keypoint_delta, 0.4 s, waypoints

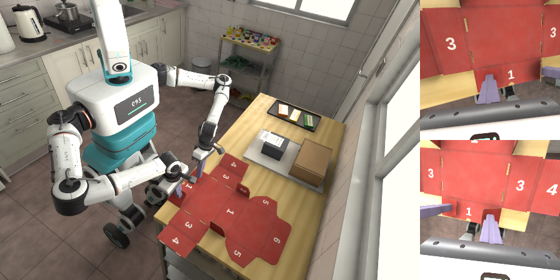R -61 882 578, 10 98 16, -53 18 -83, 0. L 24 912 713, -11 98 -18, -52 -20 -83, 0. Base. Camera 932, 6 69 72, 100 -8 0

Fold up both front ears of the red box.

R506535509503498503503499504 L513479521500500500505501508 B500500500
